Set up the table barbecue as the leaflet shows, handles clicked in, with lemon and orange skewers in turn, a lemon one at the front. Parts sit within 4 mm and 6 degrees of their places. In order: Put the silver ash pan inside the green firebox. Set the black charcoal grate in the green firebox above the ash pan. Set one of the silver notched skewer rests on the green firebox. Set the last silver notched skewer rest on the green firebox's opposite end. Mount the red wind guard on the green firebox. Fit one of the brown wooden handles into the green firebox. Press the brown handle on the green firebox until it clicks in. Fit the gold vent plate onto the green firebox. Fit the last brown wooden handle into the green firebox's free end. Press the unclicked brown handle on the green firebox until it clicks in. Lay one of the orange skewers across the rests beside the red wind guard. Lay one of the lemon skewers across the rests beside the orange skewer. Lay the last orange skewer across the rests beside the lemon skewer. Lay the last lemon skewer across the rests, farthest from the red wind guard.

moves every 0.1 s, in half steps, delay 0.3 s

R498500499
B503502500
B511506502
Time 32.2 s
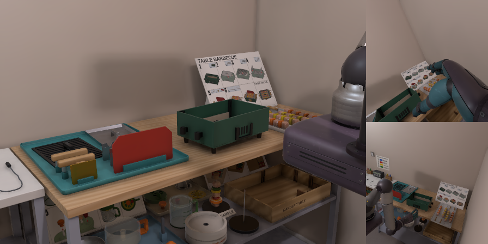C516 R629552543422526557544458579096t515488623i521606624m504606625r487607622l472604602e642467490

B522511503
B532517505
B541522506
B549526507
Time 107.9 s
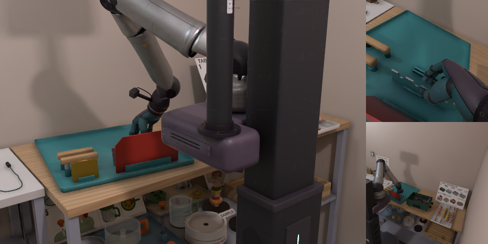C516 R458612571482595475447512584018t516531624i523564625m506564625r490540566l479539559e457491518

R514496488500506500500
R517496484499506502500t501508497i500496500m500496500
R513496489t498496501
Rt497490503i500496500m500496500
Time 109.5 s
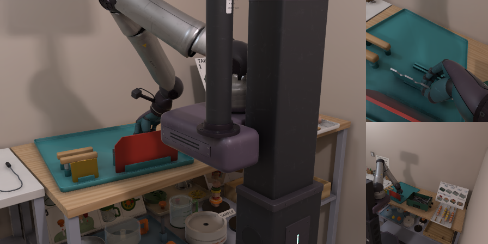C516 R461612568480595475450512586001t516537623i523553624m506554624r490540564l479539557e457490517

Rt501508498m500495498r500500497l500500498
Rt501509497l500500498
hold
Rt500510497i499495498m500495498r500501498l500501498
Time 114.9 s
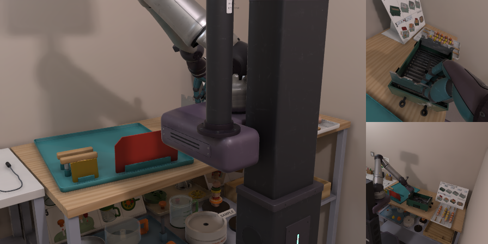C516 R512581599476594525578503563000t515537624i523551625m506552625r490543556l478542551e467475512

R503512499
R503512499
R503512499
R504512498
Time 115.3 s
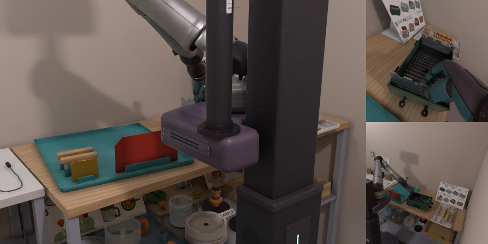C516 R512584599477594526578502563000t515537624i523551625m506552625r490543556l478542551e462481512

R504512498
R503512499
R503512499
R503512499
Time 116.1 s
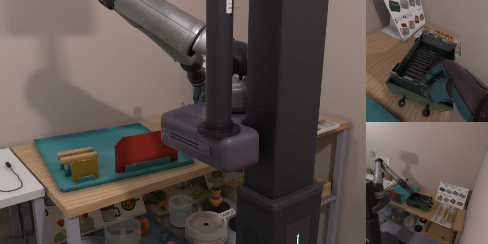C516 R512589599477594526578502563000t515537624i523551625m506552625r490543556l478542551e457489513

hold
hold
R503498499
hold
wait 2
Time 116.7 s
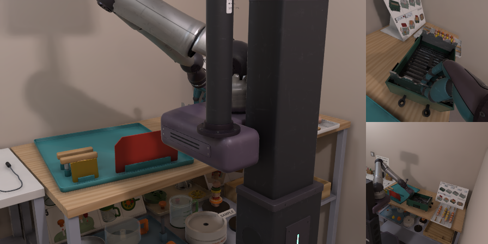C516 R512589599477594526578502563000t515537624i523551625m506552624r490543556l478542551e456490513

R503498499
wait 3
R503500499t501509497i499496498m500496498
R503502499t500503499i500499499m500498499
Rt500499500i500501500m500501500
R503502499t500497500i500503500m500503500
Rt500495500i500505500m500505500
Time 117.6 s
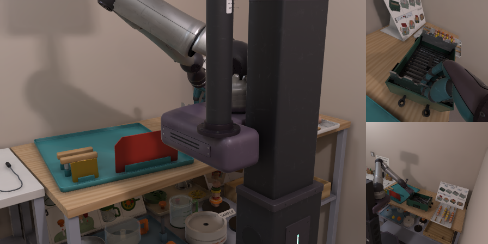C516 R512589599477594526578502563000t515537624i523551625m506552625r490543556l478542551e456490513

R503502499t500492500i500510500m500510500r500499502l500500502
Rt500496501r500498506l501498505
Rt500499501m500505501r500499504l501497505
Rl501498505
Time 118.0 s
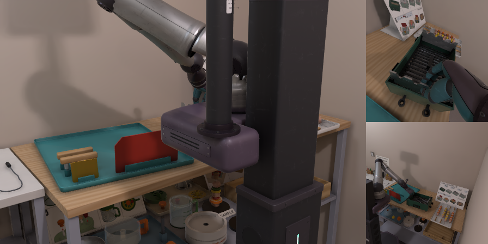C516 R512589599477594526578502563006t515534624i523555625m506555625r490543556l478542551e456490514

Rt500501500r500498503l500500503
Rr500498504l500500502
Rl500500502
Rr500500502
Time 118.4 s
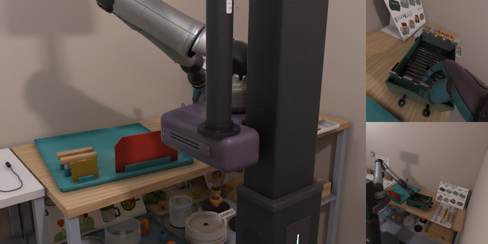C516 R512590599477594526578502563018t515530625i523563625m506563625r490541561l479539556e456491514

hold
R503498499r500501501
R503486499r500501501
R503468499
R500442496499496502500
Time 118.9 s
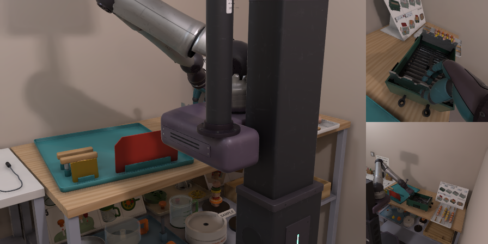C516 R512590599477594526578502563018t515530624i523563625m506563626r490539565l478539559e456491514

R495422492499488502500t500499500i500501501m500501500
R488426486499476506500e582398465
R482446480498466508500i500501500
R477468477497458510500
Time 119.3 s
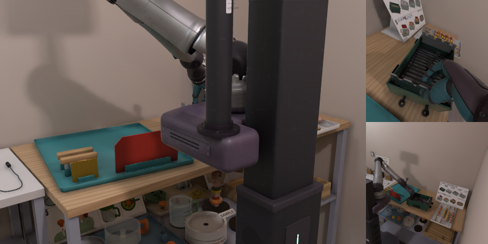C516 R512583599476594525577502564018t515530624i523563625m506563626r490540566l478539559e465477511

R475480476497454510500
R473484472498454511500
R470488468498454511500
R466490463499454509500
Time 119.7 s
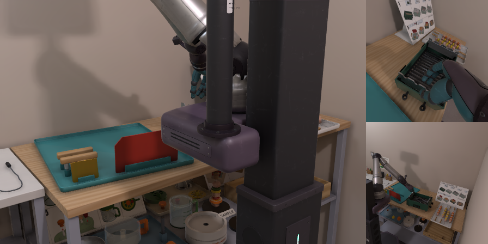C516 R509575596469593519565506576020t515529625i523564625m506564626r490540566l478539559e471470507

R464494459501454510500
R460496457502454508500
R460498455502454508500
R456500453505454508500
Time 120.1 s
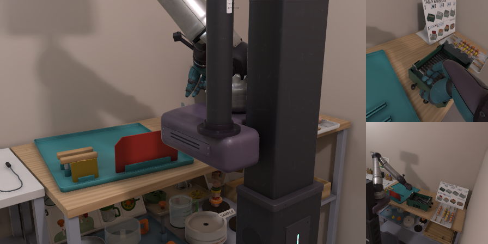C516 R503572590460591508541510591020t515529625i523564625m506564626r490540566l478539559e473467506

R454502449505454508500
R451506445506454509500
R449508441506454509500
R447510437510456511500e491504499
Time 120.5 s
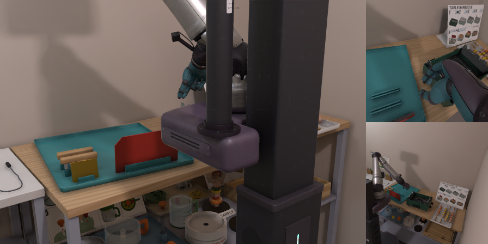C516 R495572582455589498513509599020t515529625i523564625m506564626r490540566l478539559e476465505

R442512434513458510500e485512498
R439520428514458511500e475520499
R435528426513458513500e465530507
R441548432513462513500
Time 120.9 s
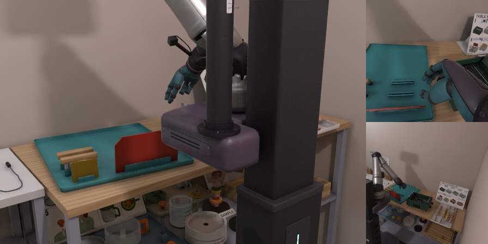C516 R484573570453587488482504598020t515529625i523564625m506564626r490540566l478539559e476465505

R451566442512468512500
R470568461508480507500
R486558480504490505500
R500534493
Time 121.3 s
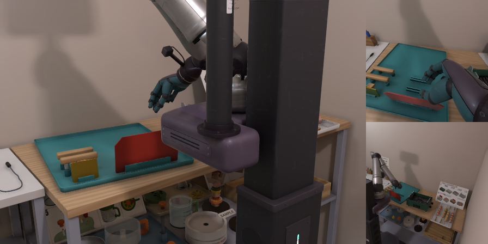C516 R473578559451586484461495592020t515529625i523564625m506564626r490540566l478539559e471470506

hold
hold
R503500499
hold
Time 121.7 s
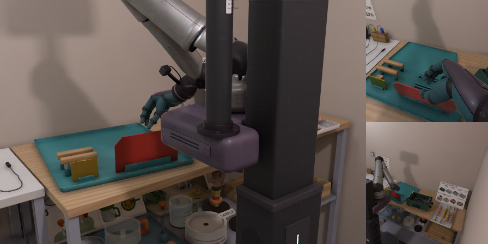C516 R469589554450585483453490588020t515529625i523564625m506564626r490540566l478539559e461483515

hold
R503508499
R501516498
R501532498499500502500
R501542498
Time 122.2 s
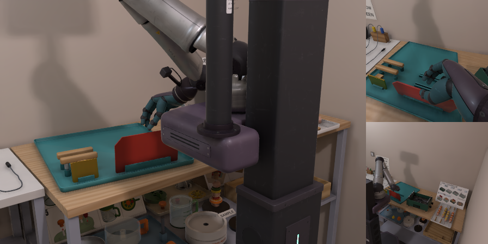C516 R469589554449585483453490588020t515529625i523564625m506564626r490540566l478539559e461483515

R503542499
R503534499
R503520499
hold
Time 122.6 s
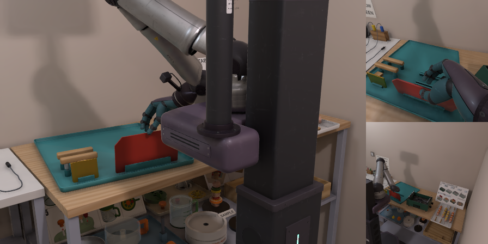C516 R469595554449584482453490588020t515529625i523564625m506564626r490540566l478539559e458491520

hold
Rt500505500i500496500m500495500
Rt500506500
Ri500496500m500494500
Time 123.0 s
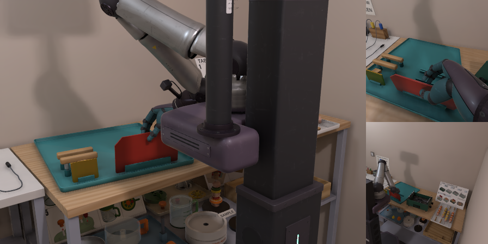C516 R469598554449584483453490588020t515529625i523564625m506564626r490540565l478539559e457494522

Rt500505500i500495500m500494500
Rt500505500m500494500
Rt500505500i500495500m500494500
Rt500500499i500495500m500495500
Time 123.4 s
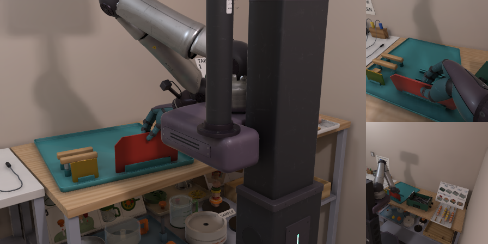C516 R469598554449584483453490588008t515536625i524559625m506557626r490540565l478539559e457494521

Rt500500499i500495500m500499499
Rt500505498i500499499m500497498
R504500498t501513497i499498498m500495497r500500499l501500499
Rt502519494i498495497m500491496r500500497l501500497
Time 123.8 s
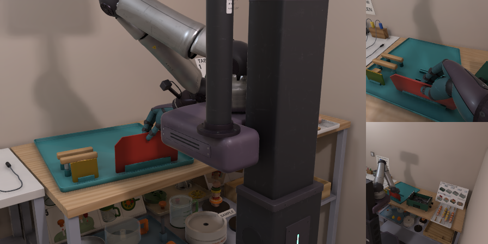C516 R469598554449584483453490588002t515537625i524554626m506553627r490540565l478539559e457494521

Rt502520493i498493497m499490495
Rr500500497l501500497
Rt501515495i499494498m499491495r500500497
Rt501513496m500491496l500500498
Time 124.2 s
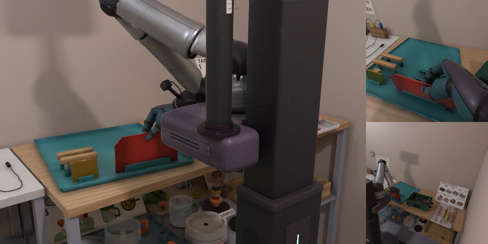C516 R469598554449584483453490588000t515539624i523554625m507553626r490540563l479540557e457494522

Rt501512496i499495498m499492496r500500497l500500498
Rl500500498
Rr500501497l500501498
R503498499
R503488499
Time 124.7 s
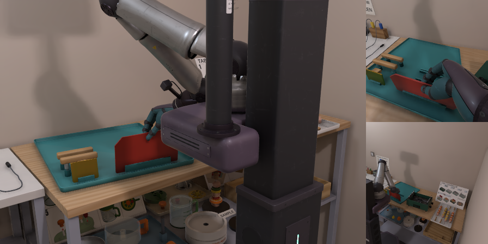C516 R469598554449584482453490588000t515539625i523554625m506553626r490540559l479540554e457494522

R504472498r500501499l500501499
R505440496t502514495m500491495e524436456
R508410498t502515494i499494498m500490495r500501499l500501499e547402435
R514388515500498500500t502517494r499501499e569382429
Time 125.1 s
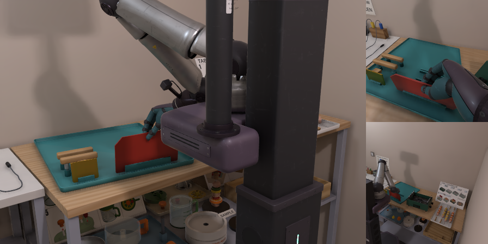C516 R469598554449584482453490588000t514539625i523554625m506553626r490541557l478541552e457494522

R521384538498496499500t502518493i499493497m499489494r499502499e585386441
R529392564498494499500i499492497m499490495
R535404582498494499500
R541414595497494498500
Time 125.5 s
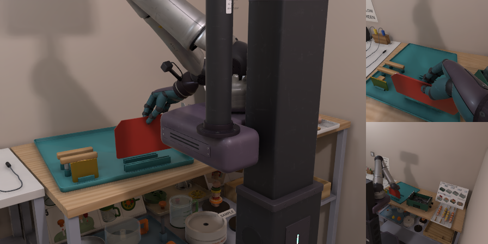C516 R470582554449584482452490587000t515540624i523555625m506553626r490542556l478542551e464479512

R546422602497492498500e534484540
R550432607497492498500e520502559
R550442610498492499500e514516574
R554452612498492499500e515524586
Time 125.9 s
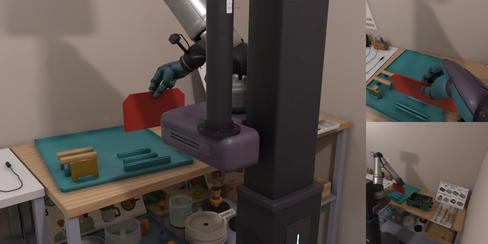C516 R477564571451584478448492585000t515540624i524554625m506553626r490543556l478542551e478465511

R555460613498492499500e519530596
R559468615498492499500e525536602
R559474615498494499500e530542605
R561482616498494499500e537548604
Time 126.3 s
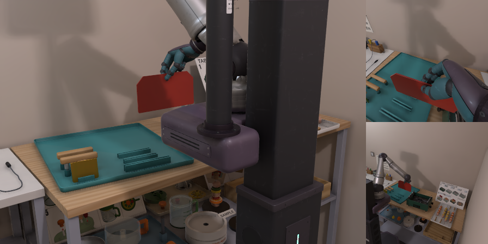C516 R485556588453585475444494583000t515540624i524554625m506553626r490543556l478542551e480467521

R563490615498494499500e545554604
R564500614498492499500e553560605
R565510612498494499500e562566603
R565518612498494499500e569570598
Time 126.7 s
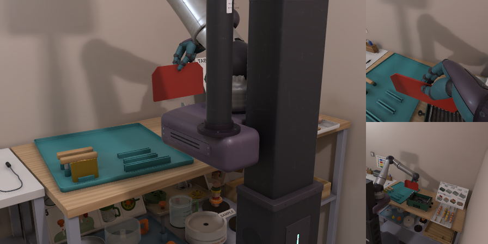C516 R495552609455585471441496580000t515540624i524554625m506553626r490543556l478542551e485474539

R565526609498494499500e577574589
R563540597497496498500e578578580
R558554577498498496500e571578569
R545556553498500496500
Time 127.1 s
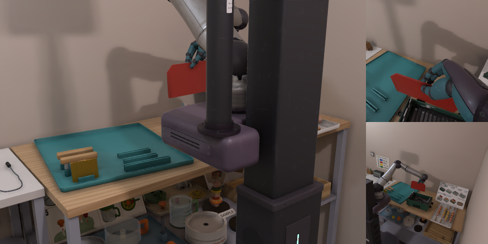C516 R506554629457584468437498578000t515540624i524554625m506553626r490543556l478542551e495486558

R529546529499500497500
R514526511
hold
R501498498
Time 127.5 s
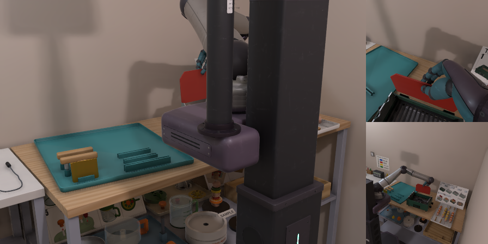C516 R516564642460584464435501576000t515540624i524554625m506553626r490543556l478542551e508499570

hold
hold
hold
hold
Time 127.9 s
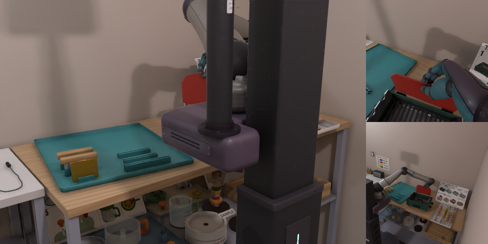C516 R518566643460585465435501576000t515540624i524554625m506553626r490543556l478542551e510502572

R498496496
hold
R498496496
hold
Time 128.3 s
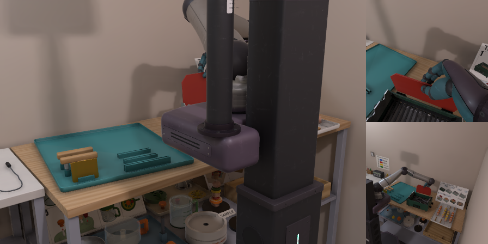C516 R518566643460585465435501576000t515540624i524554625m506553626r490543556l478542551e510502572

hold
hold
R503498495503498502500
R504502493505498503500
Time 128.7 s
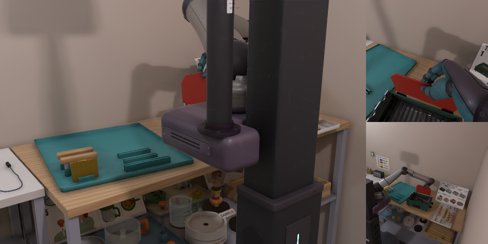C516 R517566643460585465436501576000t515540624i524554625m506553626r490543556l478542551e510501572

R504506493504498505500
R504508493
R504510493
R505508491m499489494
R506508490
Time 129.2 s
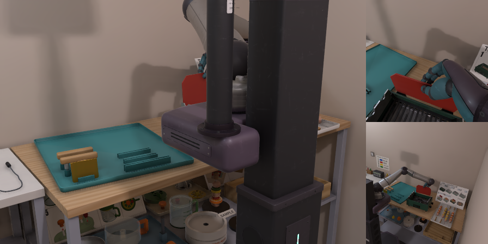C516 R518567643459585466435498576000t515540624i524554625m506553626r490543556l478542551e510502572

R507508488
R506508490
R504508493
R503508495502498501500
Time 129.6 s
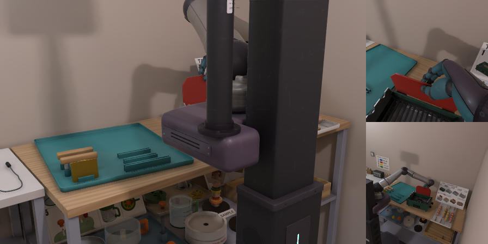C516 R518569642458584466435498576000t515540624i524554625m507553626r490543556l478542551e511502572

R502510497
R502512497502500501500
R500514496502500501500
R500512496503500502500
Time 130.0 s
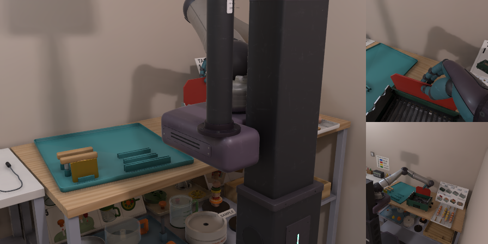C516 R519571641458584466434498575000t515540624i524554625m507553626r490543556l478542551e511502572

R502508497503500502500
R502504497
hold
hold
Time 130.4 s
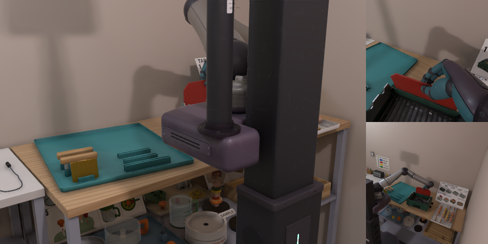C516 R519573641458584467434496575000t515540624i524554625m507553626r490543556l478542551e511503573

hold
R499504497e495512504
R499512497
R498518499
R501518498
